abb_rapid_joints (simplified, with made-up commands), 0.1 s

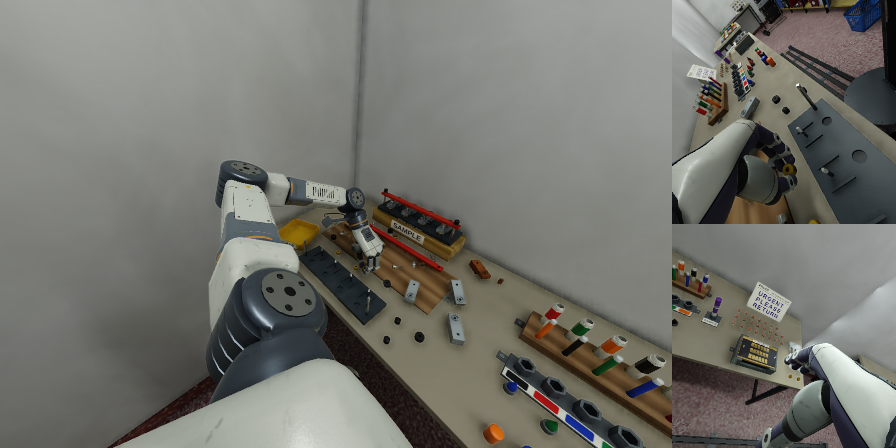R joints -50 83 104 110 96 -106 14, 341 -497 433, 0 0 -100, 100 0 0, 96, tips 15 -12 123, 21 106 124, 4 106 125, -13 107 122, -28 104 102. L joints 58 93 -81 88 133 -67 -99, 372 509 67, 0 0 -100, -23 97 0, 9, tips 15 -35 125, 24 -59 125, 6 -58 125, -9 -40 59, -21 -40 54. Torso joints 740. Base. Head 67 36. Camera 85 80 611, 32 74 -59, 92 -40 0
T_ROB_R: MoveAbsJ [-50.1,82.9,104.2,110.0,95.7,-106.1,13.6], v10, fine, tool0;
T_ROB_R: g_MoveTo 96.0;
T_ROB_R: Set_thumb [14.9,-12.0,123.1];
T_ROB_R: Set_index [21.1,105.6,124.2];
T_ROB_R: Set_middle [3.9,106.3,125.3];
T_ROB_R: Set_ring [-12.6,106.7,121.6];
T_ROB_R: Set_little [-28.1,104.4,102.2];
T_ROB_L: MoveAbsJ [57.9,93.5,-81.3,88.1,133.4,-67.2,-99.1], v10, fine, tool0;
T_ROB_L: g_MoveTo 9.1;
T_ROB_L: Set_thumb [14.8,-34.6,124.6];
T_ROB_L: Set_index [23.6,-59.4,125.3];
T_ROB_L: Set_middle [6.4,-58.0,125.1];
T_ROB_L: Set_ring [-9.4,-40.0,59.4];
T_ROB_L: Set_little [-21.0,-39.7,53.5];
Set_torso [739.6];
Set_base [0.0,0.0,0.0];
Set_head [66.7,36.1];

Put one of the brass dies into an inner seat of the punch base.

T_ROB_R: MoveAbsJ [-50.1,82.9,104.2,110.0,95.7,-106.2,13.7], v10, fine, tool0;
T_ROB_L: MoveAbsJ [57.8,99.2,-80.8,93.9,133.2,-72.2,-104.7], v300, fine, tool0;
T_ROB_L: g_MoveTo 0.0;
T_ROB_L: Set_thumb [16.2,-49.3,120.0];
T_ROB_L: Set_index [22.7,-51.6,122.6];
T_ROB_L: Set_middle [6.0,-51.2,122.3];
T_ROB_L: Set_ring [-9.4,-40.9,57.2];
T_ROB_L: Set_little [-21.0,-40.5,52.1];
Set_base [0.1,0.0,0.0];
Set_head [66.6,36.1];
